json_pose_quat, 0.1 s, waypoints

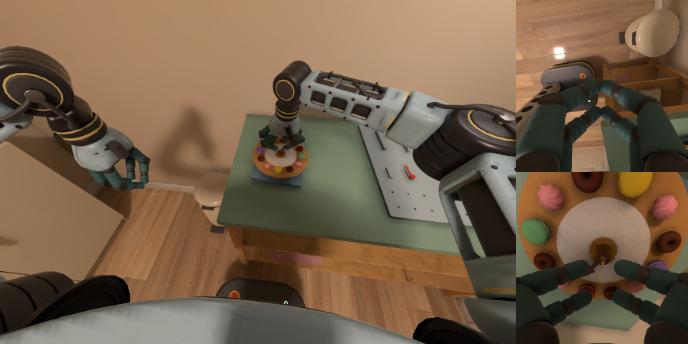R 542 -19 54, 12 3 -99, -26 97 0, 22, tips 19 -19 109, 19 19 109, -19 19 109, -19 -19 109. L 323 317 126, 0 -1 -100, 98 -17 1, 0, tips 18 5 130, 19 -8 130, -19 -8 130, -19 5 131. Base. Camera 127 9 455, 60 6 -80, 11 -99 0
{"right": {"position": [0.542, -0.019, 0.054], "rotation": [0.062, -0.130, 0.990, 0.007], "gripper": 0.022, "thumb": [0.019, -0.019, 0.109], "index": [0.019, 0.019, 0.109], "middle": [-0.019, 0.019, 0.109], "ring": [-0.019, -0.019, 0.109]}, "left": {"position": [0.323, 0.317, 0.126], "rotation": [0.005, 0.766, 0.643, -0.002], "gripper": 0.000, "thumb": [0.018, 0.005, 0.130], "index": [0.019, -0.008, 0.130], "middle": [-0.019, -0.008, 0.130], "ring": [-0.019, 0.005, 0.131]}, "base": [0.000, 0.000, 0.000]}

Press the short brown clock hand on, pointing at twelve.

{"right": {"position": [0.542, -0.019, 0.065], "rotation": [0.061, -0.113, 0.992, 0.006], "gripper": 0.024, "thumb": [0.019, -0.020, 0.109], "index": [0.019, 0.020, 0.109], "ring": [-0.019, -0.018, 0.108]}, "left": {"position": [0.323, 0.316, 0.127], "thumb": [0.019, 0.004, 0.129], "index": [0.019, -0.004, 0.129], "middle": [-0.019, -0.004, 0.129], "ring": [-0.019, 0.002, 0.129]}, "base": [0.000, 0.000, -0.001]}
